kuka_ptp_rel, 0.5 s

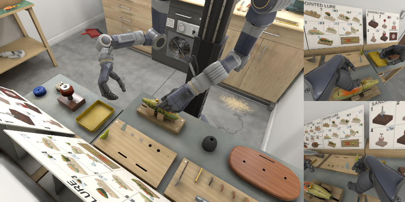R joints 48 9 -26 91 57 -75 -7, 481 -181 986, 0 75 -67, 100 0 0, 38, tips 15 20 124, 21 73 125, 4 73 125, -13 74 121, -28 76 110. L joints 59 -6 -67 108 26 -62 17, 438 5 1002, -1 -66 -75, -100 1 0, 16, tips 16 -25 125, 15 -69 125, 7 -42 70, -10 -41 63, -22 -41 56. Torso joints 725. Base. Camera 878 237 1569, -56 -35 -75, -55 84 2

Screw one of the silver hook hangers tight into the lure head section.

R: PTP_REL {A1 0.12, A2 -0.07, A3 0.07, A4 0.15, A5 0.05, A6 -0.18, A7 -0.06}
R: GRIP(38.4)
L: PTP_REL {A1 -28.50, A2 33.31, A3 -0.31, A4 -12.47, A5 -9.81, A6 -2.54, A7 32.71}
L: GRIP(16.9)
L: SET_middle({middle_x 0.0, middle_y -0.1, middle_z 2.1})
L: SET_ring({ring_x 0.1, ring_y 0.2, ring_z 2.3})
L: SET_little({little_x 0.8, little_y 1.2, little_z 2.4})
